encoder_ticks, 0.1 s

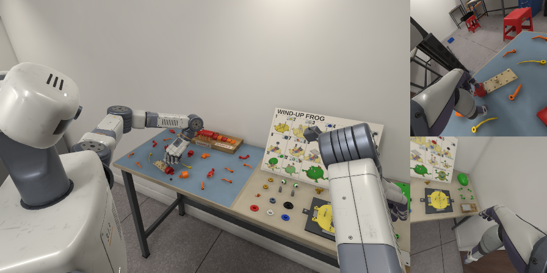R joints 93 31 -67 91 -118 94 -128, 632 -131 289, 0 0 -100, 100 0 0, 96, tips 15 -12 123, 21 106 124, 4 106 125, -13 107 122, -28 104 102. L joints 70 81 -83 83 99 -114 -148, 333 564 40, -8 14 -99, 90 44 -1, 30, tips 15 -15 124, 15 -76 124, 6 -44 74, -10 -41 66, -21 -39 59. Torso joints 602. Base. Camera 228 -386 685, 24 85 -48, 96 -29 -3
3111,2406,1286,3079,704,3115,597,96,15,-12,123,21,106,124,4,106,125,-13,107,122,-28,104,102,2842,2972,1106,2987,3177,749,360,30,15,-15,124,15,-76,124,6,-44,74,-10,-41,66,-21,-39,59,602,0,0,2048

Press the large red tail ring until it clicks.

3113,2401,1285,3074,703,3116,596,96,15,-12,123,21,106,124,4,106,125,-13,107,122,-28,104,102,2836,2970,1102,2983,3173,764,354,31,14,-15,124,15,-78,125,6,-44,74,-10,-41,66,-21,-39,60,601,0,0,2048
